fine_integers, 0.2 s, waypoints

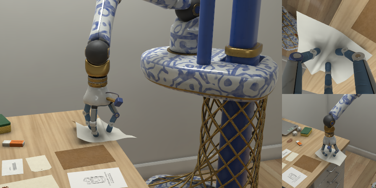R 151 539 774, 0 0 -100, 71 71 0, 45, tips 0 -35 147, 26 13 145, -25 11 145. Camera -562 1726 1362, 41 -86 -32, -90 -44 2
15053,53874,77359,12021,28979,-12,4464,0,-3487,14697,2571,1265,14516,-2498,1134,14534

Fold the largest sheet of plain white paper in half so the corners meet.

15430,54188,76934,12036,29017,-312,4204,0,-3007,14606,2475,1451,14609,-2412,1378,14669
